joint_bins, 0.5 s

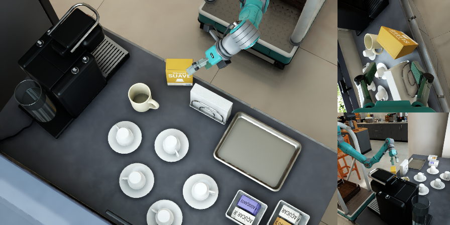R joints -15 45 93 -36 -111 -69, 1022 63 152, 44 -45 -78, -74 30 -60, 85. Camera 1606 378 1660, -25 -20 -95, -52 86 -5

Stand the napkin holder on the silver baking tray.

107 177 35 111 122 100 226
